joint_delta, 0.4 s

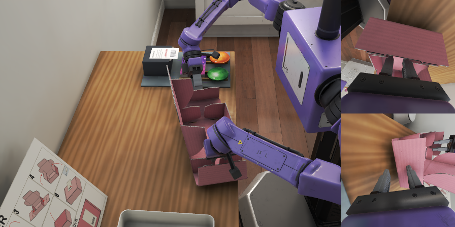R joints 101 75 63 120 -30 -54 28, 415 -147 55, -2 79 -62, -6 62 79, 46. L joints 119 73 58 126 -46 -75 -21, 399 186 78, -2 -43 -90, 100 4 -4, 27. Torso joints 655. Base. Camera 555 937 980, -2 -73 -68, -99 9 -7

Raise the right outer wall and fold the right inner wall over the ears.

R492482522546436586506500 L493485496485513496500502 B500500500
